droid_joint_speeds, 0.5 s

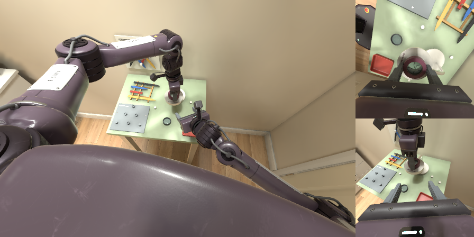R joints 21 29 -69 113 5 -47 -144, 444 89 194, 63 52 -58, 64 -77 0, 72. L joints 74 29 -90 66 -77 -9 64, 561 188 142, 0 0 -100, 88 47 0, 59. Torso joints 866. Camera 118 21 758, 45 15 -88, 31 -95 0

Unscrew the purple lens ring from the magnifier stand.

[0.00, 0.00, 0.00, 0.00, 0.00, 0.00, 0.00, 0.35, 0.03, 0.00, -0.06, 0.02, 0.03, 0.04, 2.09, 0.55, 0.000]
